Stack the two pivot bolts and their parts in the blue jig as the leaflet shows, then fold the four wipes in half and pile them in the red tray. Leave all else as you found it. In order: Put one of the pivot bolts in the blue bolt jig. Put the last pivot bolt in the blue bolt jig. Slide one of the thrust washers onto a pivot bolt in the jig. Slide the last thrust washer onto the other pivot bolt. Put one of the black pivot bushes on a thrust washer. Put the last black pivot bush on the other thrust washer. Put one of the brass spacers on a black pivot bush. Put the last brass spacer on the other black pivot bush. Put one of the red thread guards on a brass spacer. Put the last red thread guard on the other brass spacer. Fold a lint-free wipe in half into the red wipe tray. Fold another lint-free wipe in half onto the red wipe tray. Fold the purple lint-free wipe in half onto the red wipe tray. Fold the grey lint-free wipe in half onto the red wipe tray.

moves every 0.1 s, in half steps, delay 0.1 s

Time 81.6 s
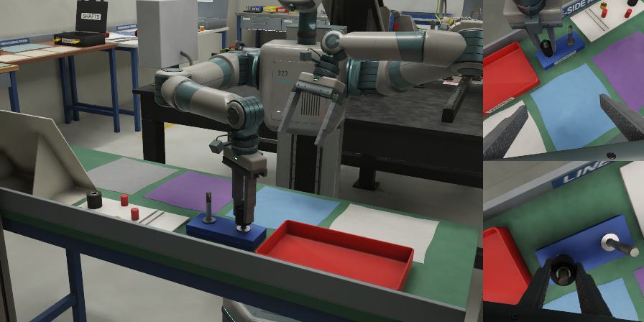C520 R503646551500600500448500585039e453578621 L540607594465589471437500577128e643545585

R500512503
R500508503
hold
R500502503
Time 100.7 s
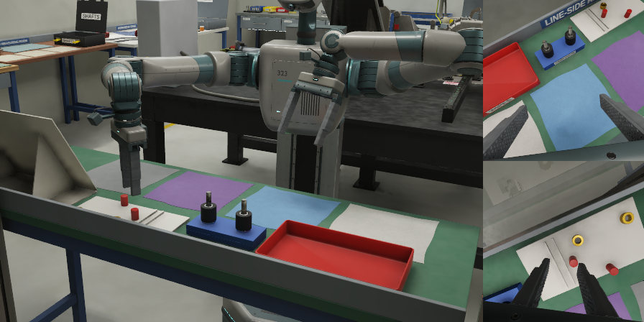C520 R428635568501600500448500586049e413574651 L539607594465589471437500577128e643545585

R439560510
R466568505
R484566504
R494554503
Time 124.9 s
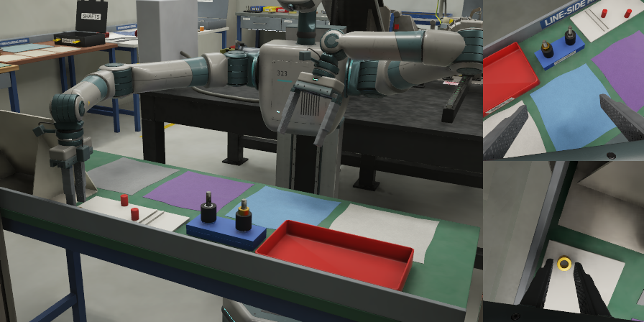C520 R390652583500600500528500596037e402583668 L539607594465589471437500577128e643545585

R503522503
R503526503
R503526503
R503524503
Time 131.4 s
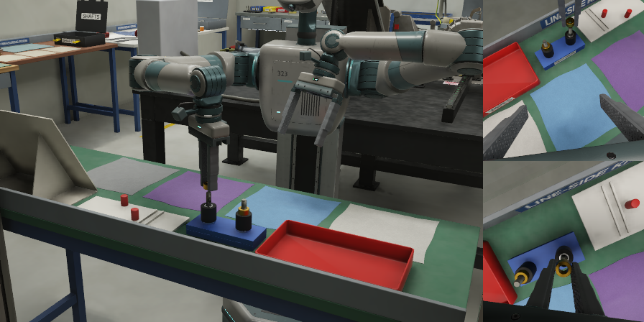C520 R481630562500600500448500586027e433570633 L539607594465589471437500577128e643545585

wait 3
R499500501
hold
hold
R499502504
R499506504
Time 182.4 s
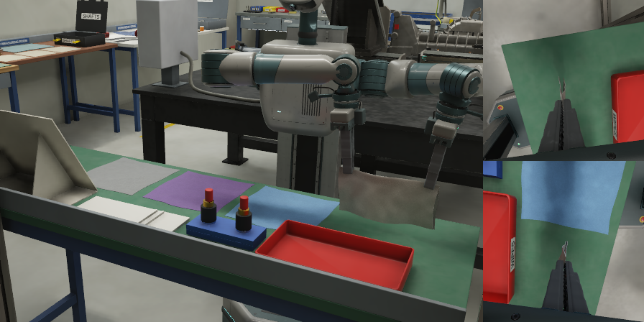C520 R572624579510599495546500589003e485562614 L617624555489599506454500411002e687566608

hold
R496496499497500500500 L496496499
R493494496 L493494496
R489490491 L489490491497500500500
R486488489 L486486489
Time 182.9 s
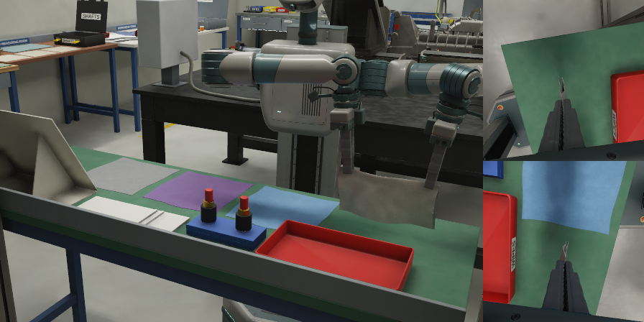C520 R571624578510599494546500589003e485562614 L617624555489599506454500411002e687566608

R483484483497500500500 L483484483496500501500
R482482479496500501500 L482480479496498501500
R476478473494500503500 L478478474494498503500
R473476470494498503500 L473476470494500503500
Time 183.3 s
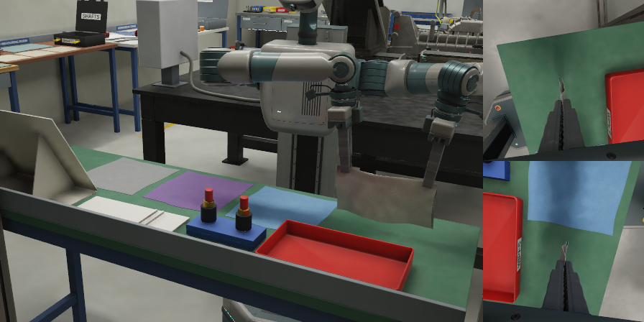C520 R569622576510599493546501589003e484561614 L614622552489599504455499411002e685565606

R469474466494498503500 L471474464493500504500
R466474460493498504500 L468474459493500504500
R462476453491500503500 L462476453491500503500
R456478447490500504500 L456480447490500504500e456480467
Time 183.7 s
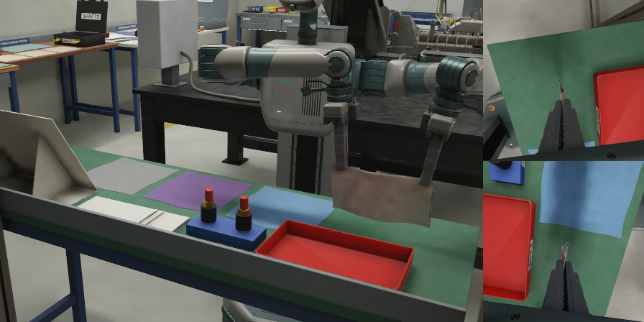C520 R565619570509599490545505589003e483559615 L610619547487599501455495411002e681563603

R452484443490500504500 L455484443490498504500e456484467
R451490442490500504500 L452490440490498504500
R451494439490500504500 L452494440490500504500
R451496439490500504500 L452496440489500506500
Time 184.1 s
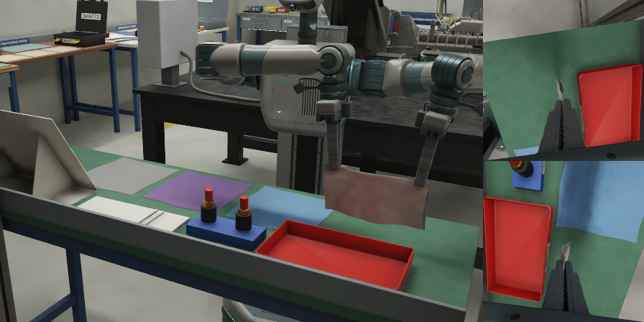C520 R558616561507599486545510589003e481558615 L604616538485599497455491411002e675560598

R451498439491500506500 L452496440489500506500
R451498439489500506500 L451496439489500506500
R452498440489500506500 L452498437490500504500
R452498440489500506500 L451498439490500504500
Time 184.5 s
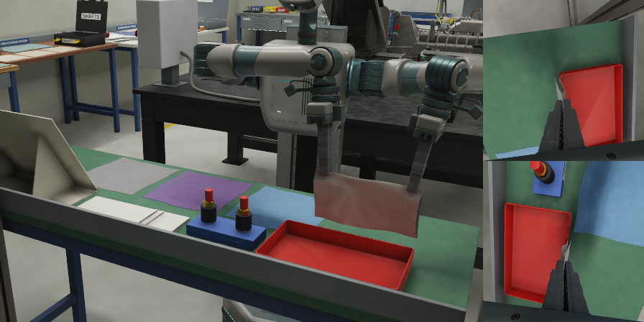C520 R551616551504598481545515588003e480558615 L596616528482598492456485412002e669560593

R451496439490500504500 L451498439490500504500
R451498439490500504500 L452498440489500506500e448500470
R451498439490500504500 L452496437487500504500e446498471
R451498439489500506500 L454496439487500504500e444496471
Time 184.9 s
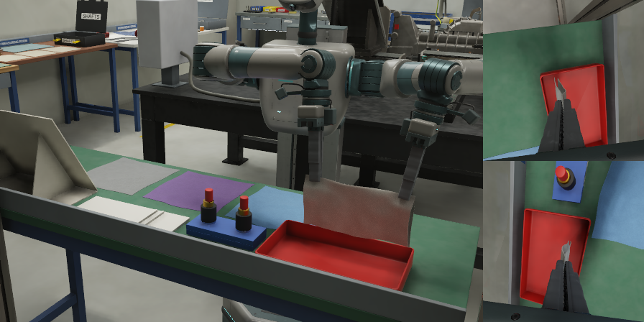C520 R544616541502597476544520587003e480558615 L589616518480597488456480412002e661560588

R451496439489500506500 L454496439487498504500
R451496442489500506500 L452498440490500504500
R449496440489500506500 L451498439490500504500
R452496440490500504500 L451498439490500504500
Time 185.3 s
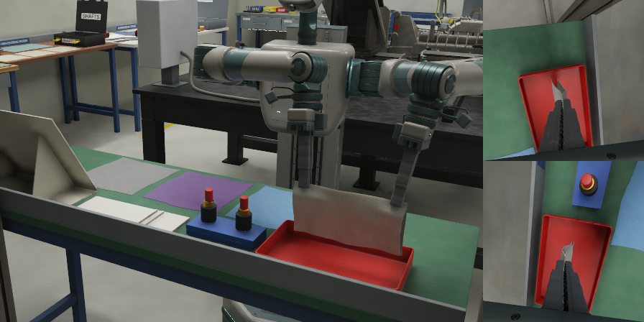C520 R536616532500596471543526586003e480559615 L582616508478596483457474414002e653560585

R452500440490502504500 L452498440489500506500
R454502445491502506500 L456500445489498506500
R459510453491500506500 L463508455490500504500
R469516463493500504500 L469518463491500503500
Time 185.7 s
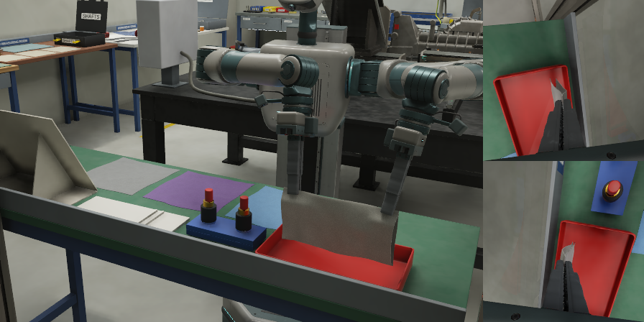C520 R529616522497594467543531585003e483561615 L575617499475594478457469415002e644561581

R479526476494500503500 L479526476
R486532486 L487532484
R492536494 L494536494
R494536500 L496534499
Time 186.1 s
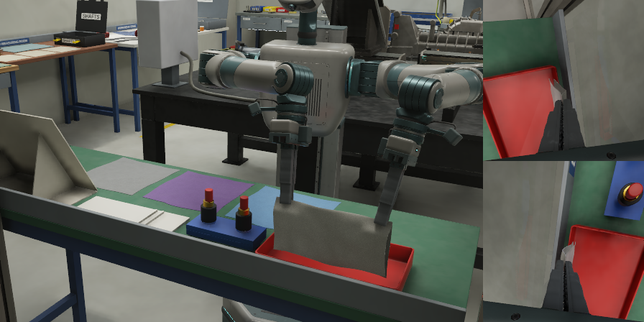C520 R525620516496593464543534584003e484563614 L571620494474593475457466416002e639564579

R497532503 L499530501
R499528504 L499528504
R499520504 L500520503
R499514504 L500516503
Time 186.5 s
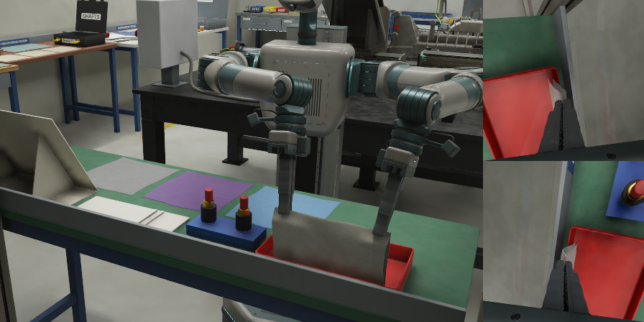C520 R525626516495593464543534584003e483566614 L570626493474593475458466416002e639566578

R499510504 L500510503
R499510504 L499508504
hold
L500502503
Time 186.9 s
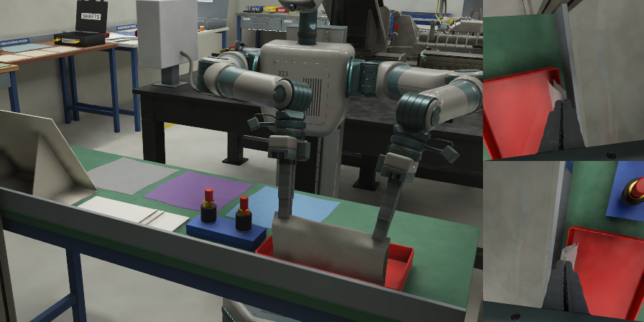C520 R525628516495593464543534584003e483568613 L570628493474593475458466416002e640568578

hold
hold
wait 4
R497498506
hold
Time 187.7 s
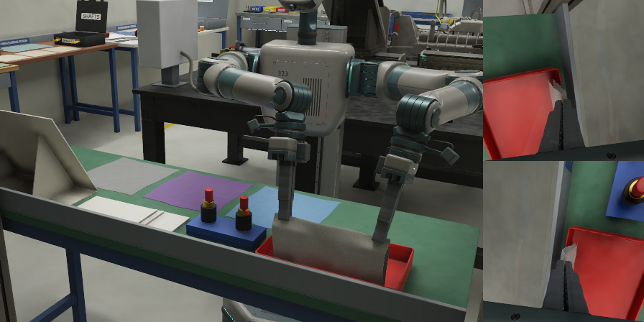C520 R525629516495593464543534584003e483568613 L571629493474593475458466416002e640568578

hold
R496496504
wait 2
R499502507 L500500506
R501506510 L501504510
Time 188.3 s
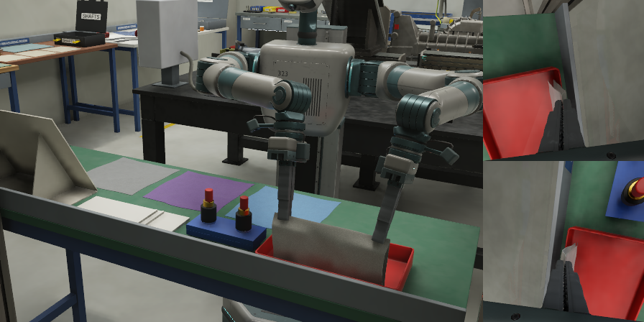C520 R525629516496593464543534584003e482568613 L570629493474593475458466416002e640568578

R503512514 L504510513
R506516517 L506516517
R507520521 L508520520
R508524526 L510524524
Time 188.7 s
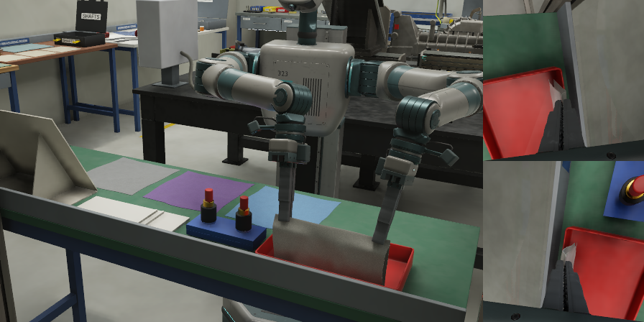C520 R525630517495593464543534584003e481569614 L571631494474593475458466416002e641569579

R511526528 L513524530
R513526533 L514526534
R515526535 L515526535
R514526537 L515526535
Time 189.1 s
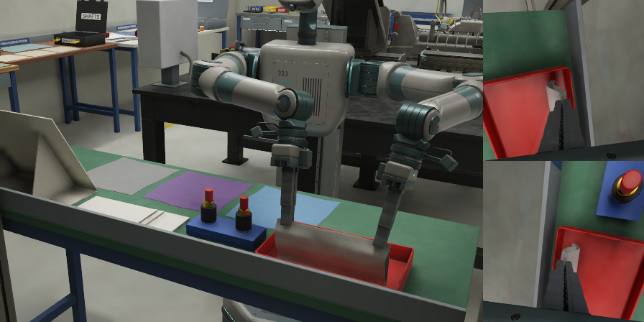C520 R527635521495593464543535584003e478570614 L573635498474593475458466416002e646570580

R514528537 L515528535
R514530534 L515528535
R514530534 L517530534e527510510
R514530534 L515530533e524508510
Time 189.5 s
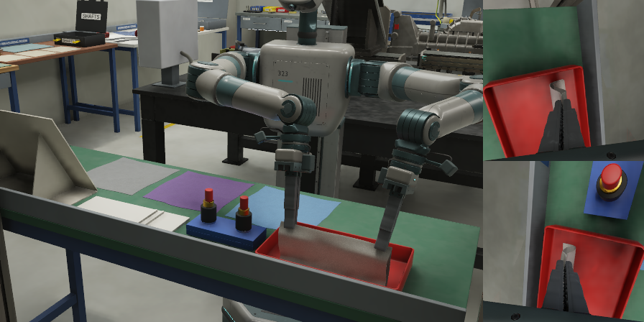C520 R530639526495593464543535584003e475572614 L575639503474593475458466416002e652572582

R514530534 L514530534
R514530534 L514530534
R514530534 L515530533
R514530534 L515530533
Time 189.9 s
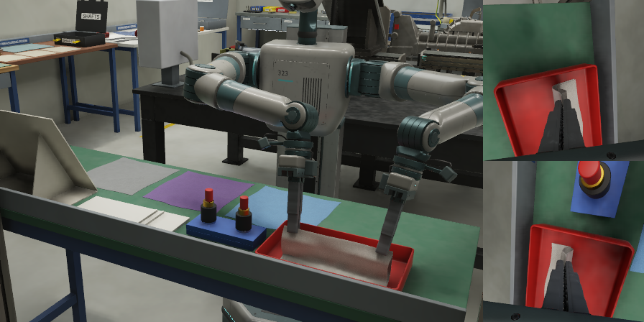C520 R532644531495593464543535584003e474574614 L578644508474593475458466416002e656573584

R514532534 L514530531
R513532533 L514530531
R513532530 L513530530
R511528528 L511530528
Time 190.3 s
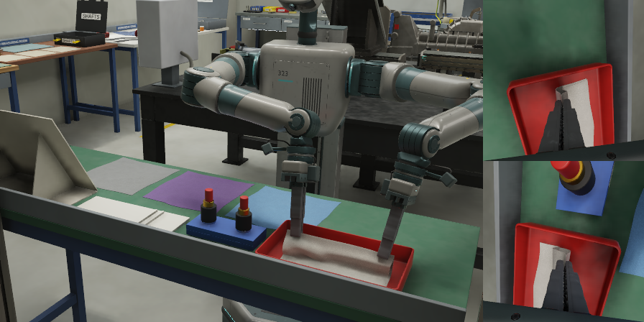C520 R534649535495593464543535584003e472576615 L580649512474593475458466416002e660575586

R510524524 L510526524
R507520521 L508520520
R504518516 L507514516
R503514511 L504512513
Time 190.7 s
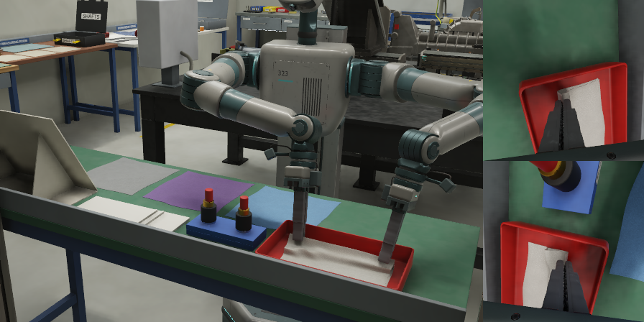C520 R536654539495593464543534584003e472578615 L582654516474593475458466416002e663577588

R503510511 L503510511
R503508509 L503508509
R501504507
hold
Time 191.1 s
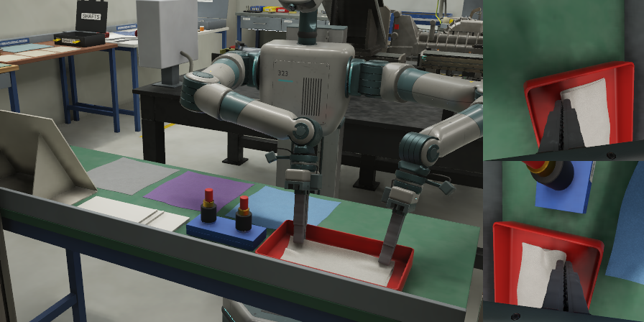C520 R537656540495593464543534584003e472579615 L583656517474593475458466416002e665578588

hold
hold
R499498504500500500517 L500496503500500500518
hold
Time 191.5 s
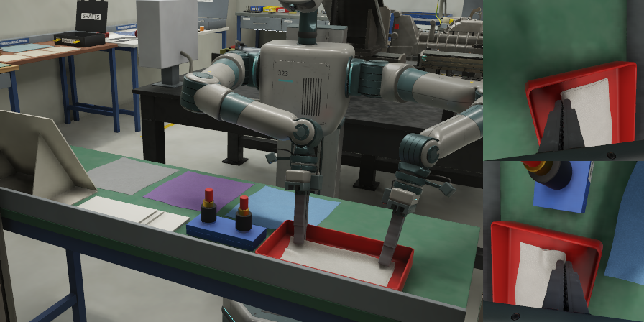C520 R537657541496593464543534584003e472579615 L583657518474593475458466416002e665578588

hold
hold
hold
hold
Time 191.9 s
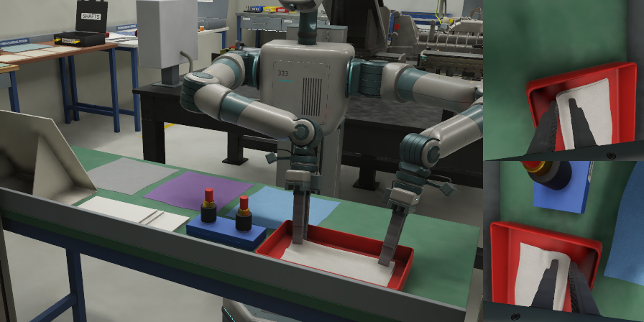C520 R537657541495593464543534584020e472579615 L583657518474593475458466416020e665578589

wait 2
R499496501
R500492503 L500494506
R500488506 L501488507
R503480511 L501480510
R503472514 L503472514
R506462517 L504462518
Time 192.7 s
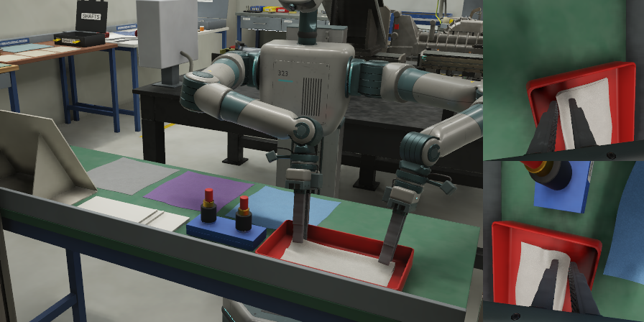C520 R537655541495593464542534584020e472579615 L583656518474593475458466416020e665578589

R507456521 L507454521
R508448526501500499500 L507446524503500500500
R507442530504500499500 L507442530504500499500
R505440531506500497500 L505440531506500497500
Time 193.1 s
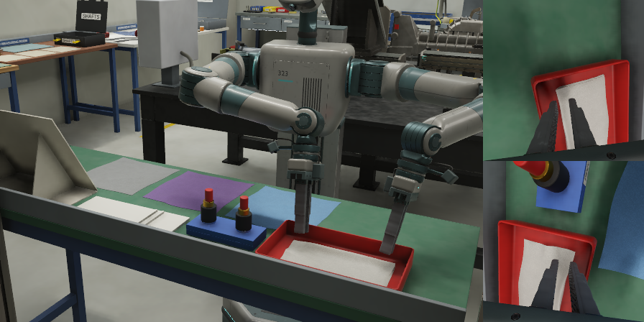C520 R538649544496593464543534584020e471575615 L584650521474593475458466416020e668575591

R504440530506500497500 L504440530506500497500e501468504
R503448528e494466506 L504448527
R504454527504500499500 L504454524504500499500
R501462521504500499500 L504462521503500497500
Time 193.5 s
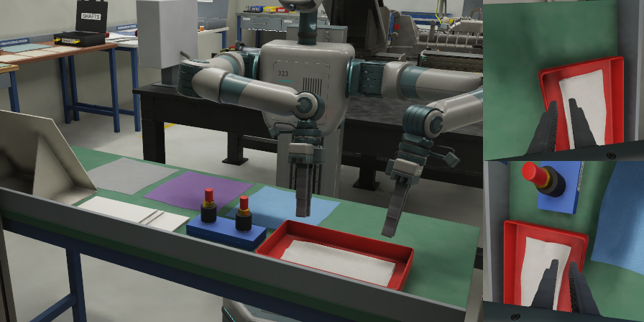C520 R539641548497594467543531585020e469570616 L585641525475594478457469415020e669571592

R501470518 L504470518503500497500
R500480511 L500478511
hold
L499494504
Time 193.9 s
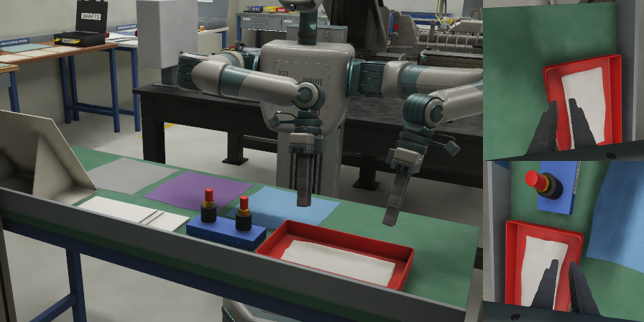C520 R540636551497595468543530585020e469566616 L586636528476595479457470415020e670568593

hold
hold
hold
R496496513501500499526 L496496513501500499525
R491496523503500497500 L491496523504500499500
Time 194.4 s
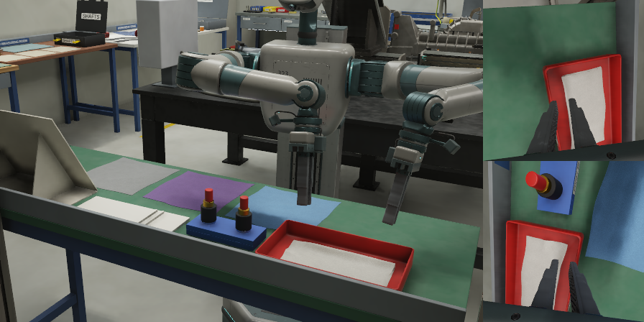C520 R540635551497595469543529585020e469565617 L586635528476595479457471415020e670568593

R484494538504500496500 L486494537506500497500
R480494551506500497500 L479492549506502497500
R474492565507500496500 L473490563507502496500
R470492578510502496500 L467490575510502496500
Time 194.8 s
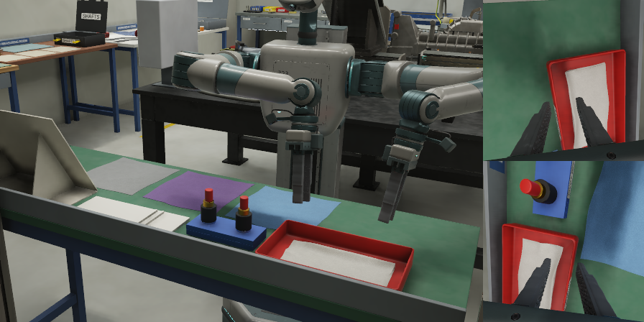C520 R538635555499595470544527586046e465565618 L584635532477596482457473414045e670568593

R464490592513502493500 L464488589513502493500
R458492603514502492500 L458490600514502492500
R454494610516502493500 L451492607514502492500
R448500613516502493500 L446498610516502493500
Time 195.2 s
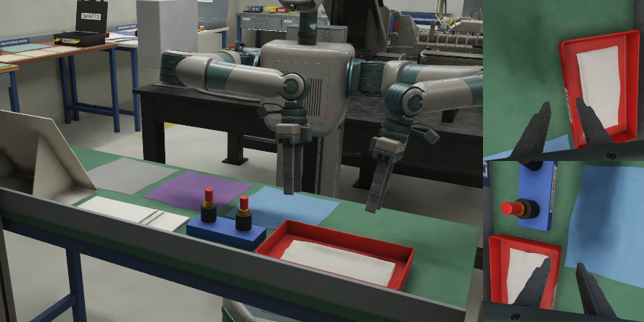C520 R533634568501597475545521587046e455564621 L579634544480597487455479413045e668566592

R444508611516502493500 L441506609516502493500e456488476
R440514610516502493500 L439514606514502494500e448486473
R437520607516502493500 L436518603513502493500
R434522607514502494500 L433520603513504493500
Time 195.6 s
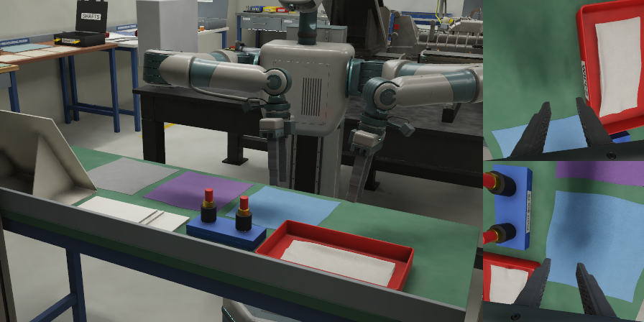C520 R525635584505598482547513587046e443565627 L570635560483598495454487412045e663564589

R434522607513502493500 L433520603513504493500
R437522604513502493500 L436522600513504493500
R444528594513502493500e429524556 L443526590511502494500
R454534579511502494500 L453534575510502496500
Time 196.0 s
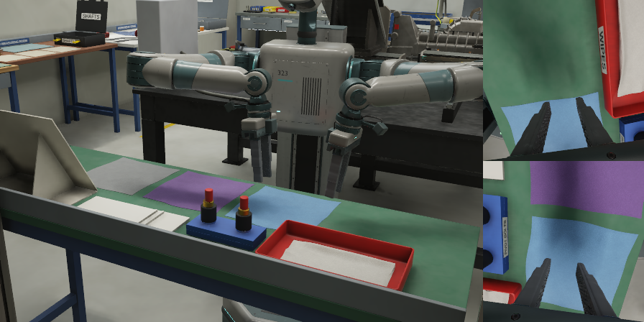C520 R515638600509599489548506588046e429569636 L560638576487599501452495413045e653562584

R467542555509502497500 L467542552
R480550534 L480550531e469522486
R491550517 L491550517503500500500
R497546508 L497544508
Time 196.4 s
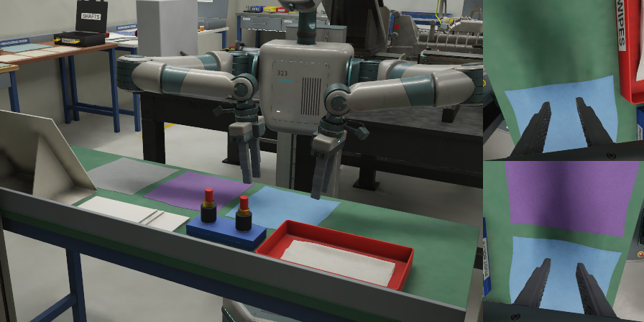C520 R509644610511599493549500587046e422573642 L554644585489599505451499413045e645565581

R499534504 L499534504
R500526503 L500524503
L500516503
hold
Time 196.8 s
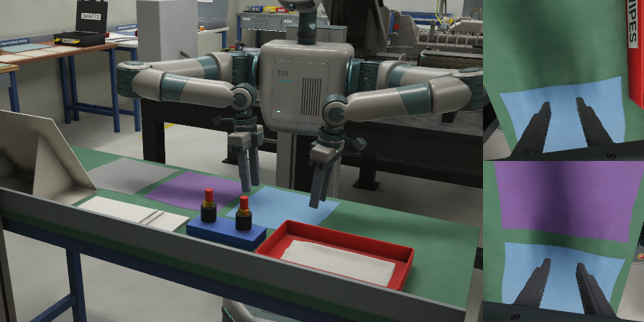C520 R509651611511599494549500587046e421577642 L553650586489599506451500413045e644568580

hold
R500500503
hold
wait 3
R503500500 L501498501
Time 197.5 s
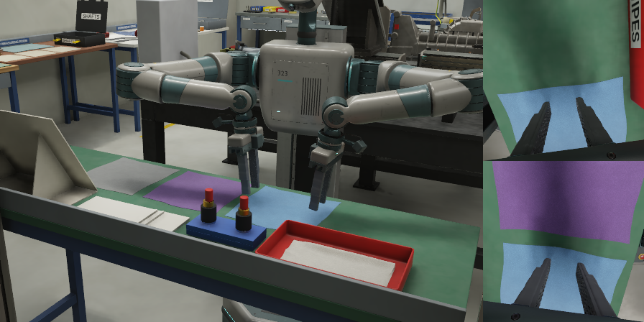C520 R509652611511599494549500587046e421578642 L553652586489599506451500413045e644568580

hold
hold
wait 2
R499502501 L500502500
R500506503 L500508500
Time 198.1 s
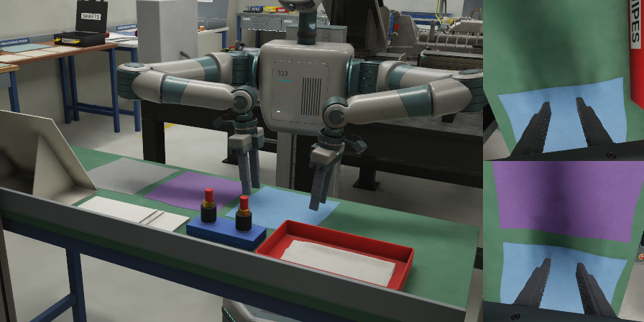C520 R509652611511599494549500587046e422578642 L554652586489599506451500413045e644568580

R500514503 L501514501
R500520503 L500520503
R500524503 L500524503
R501524501 L500526503
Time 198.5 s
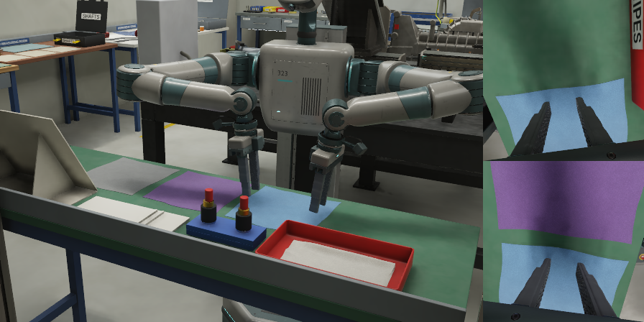C520 R509654611511599494549500587046e422579642 L554654586489599506451500413045e644570580

R501524501 L500526503
R501524501 L500524503
R501520504 L500522503
R500516503 L500516503
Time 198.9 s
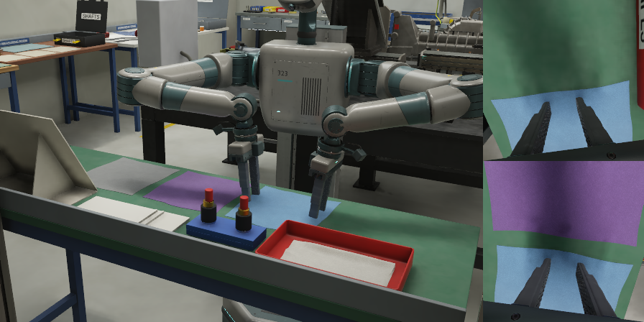C520 R509658611511599494549500587046e422582642 L554658586489599506451500413045e644572579

L500510500
hold
hold
R501502501
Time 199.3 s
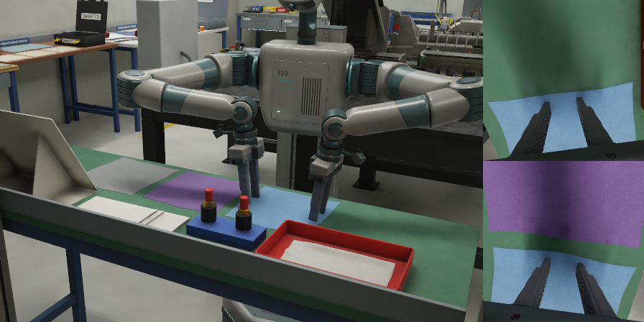C520 R509660611511599494549500587046e422584642 L554660586489599506451500413045e644573579

hold
R501502501500500500497 L501502501500502500497
hold
R500502503500500500497 L501502501500500500497
hold
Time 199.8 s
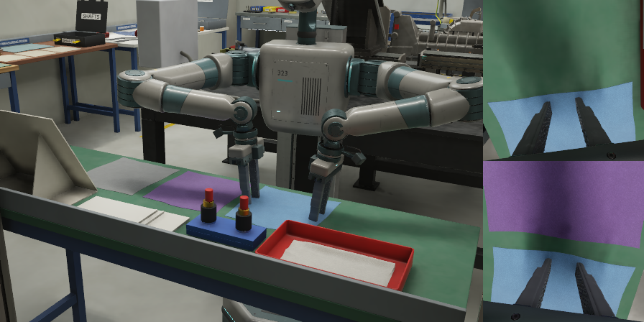C520 R509660611511599494549500587043e422584642 L554660586489599506451500413043e644574579

R499502501500500500497 L500502503500500500497
hold
R500502500500500500497 L500502503500500500497
hold
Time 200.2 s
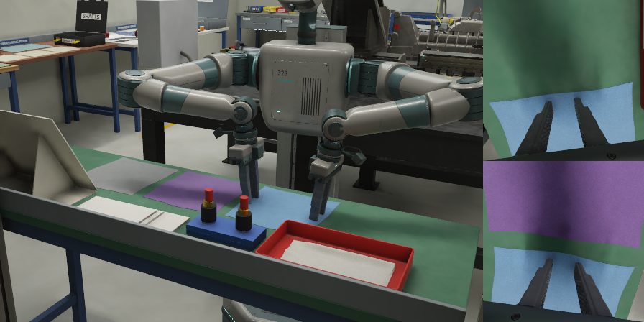C520 R509660611511599494549500587039e422584642 L554660586489599506451500413038e644574579

R501502501500500500497 L500502503500500500497
hold
R500502503500500500497 L501502501500500500497
hold
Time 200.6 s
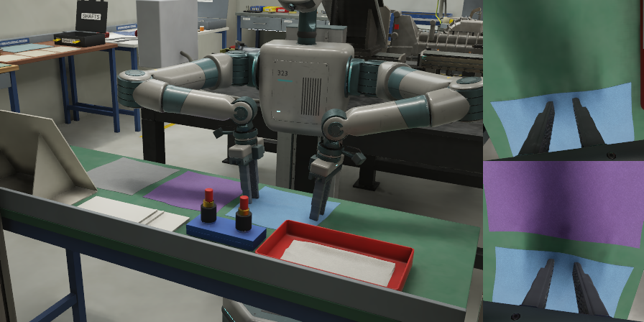C520 R509660611511599494549500587034e422584642 L554660586489599506451500413033e644574579

R500502503500500500497 L501502501500500500497
hold
R500502503500500500497 L500502503500500500497
hold
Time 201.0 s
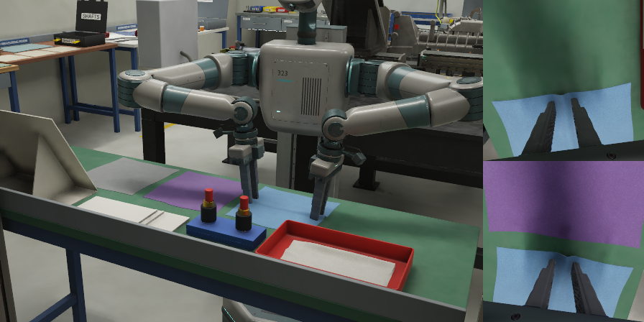C520 R509660611511599494549500587029e422584642 L554660586489599506451500413028e644574579

R500502500500500500497 L500502503500500500497
hold
R500502500500500500497 L501502501500500500497
hold
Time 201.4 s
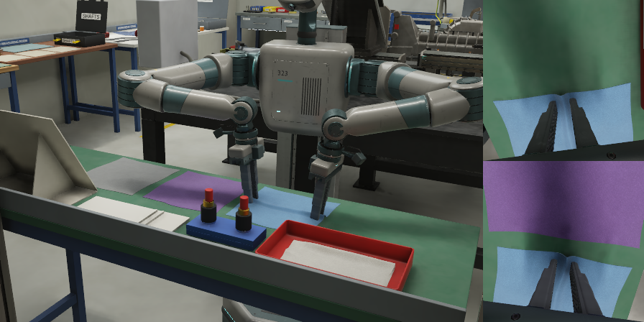C520 R509660611510599494549500587024e422584641 L554660586489599506451500413023e644574579

R500502503500500500497 L501502501500500500497
hold
R500502503500500500497 L500502503500500500497
hold
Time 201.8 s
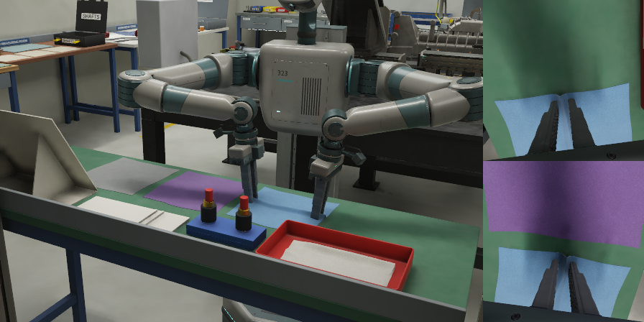C520 R509660611510599494549500587019e422584641 L554660586489599506451500413018e644574579

R500502503500502500497 L500502503499500499497
hold
R499502501500500500497 L501502501500500500497
hold
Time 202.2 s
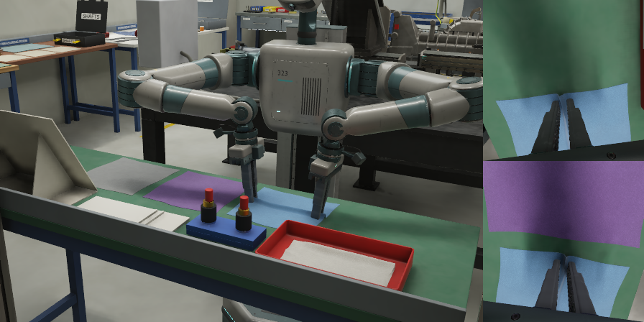C520 R509660611510599494549500587014e422584641 L554660586489599506451500413013e643574579

R500502500500500500497 L500502500500500500497
hold
R501502501500500500497 L500502503500500500497
hold
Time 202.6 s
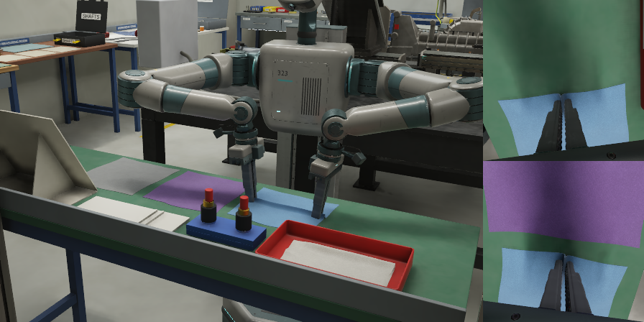C520 R509660611510599494549500587007e422584641 L554660586489599506451500413006e643574579

L500502503
hold
hold
L500502503500500500508
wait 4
R500502503499500499497 L500502503500500500504
hold
